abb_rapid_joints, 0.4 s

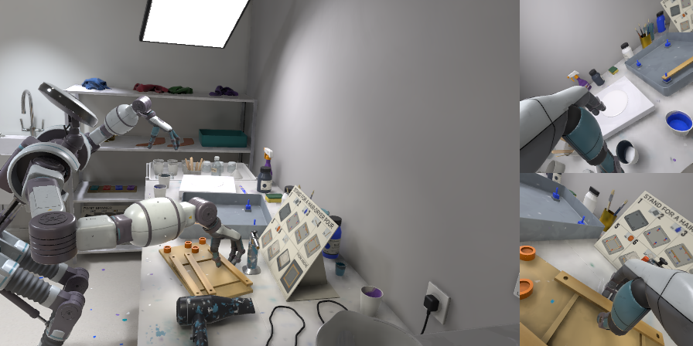R joints 105 81 -69 105 82 -54 8, 732 -477 834, 0 -1 -100, 95 31 0, 31, tips 21 32 153, 29 84 154, 6 84 154. L joints 47 78 25 124 85 -92 21, 564 464 1046, 0 0 -100, -99 17 0, 119, tips 21 14 152, 30 -130 154, 6 -130 154. Torso joints 275. Base. Camera 422 -1787 1560, 29 92 -27, 96 -28 8
T_ROB_R: MoveAbsJ [105.3,80.6,-69.5,105.1,81.7,-53.7,7.6], vmax, fine, tool0;
T_ROB_R: g_MoveTo 31.4;
T_ROB_R: Set_thumb [21.2,32.0,152.7];
T_ROB_R: Set_index [29.4,83.9,154.2];
T_ROB_R: Set_middle [5.8,83.8,154.2];
T_ROB_L: MoveAbsJ [46.7,77.6,25.3,124.4,84.8,-92.2,20.9], vmax, fine, tool0;
T_ROB_L: g_MoveTo 119.0;
T_ROB_L: Set_thumb [21.4,13.5,151.9];
T_ROB_L: Set_index [29.9,-129.6,153.6];
T_ROB_L: Set_middle [5.8,-130.1,154.5];
Set_torso [275.2];
Set_base [0.0,0.0,0.0];

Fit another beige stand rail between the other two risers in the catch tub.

T_ROB_R: g_MoveTo 20.8;
T_ROB_R: Set_thumb [21.3,37.0,152.7];
T_ROB_R: Set_index [29.4,77.1,154.3];
T_ROB_R: Set_middle [5.8,75.5,154.4];
Set_base [0.0,0.1,0.0];
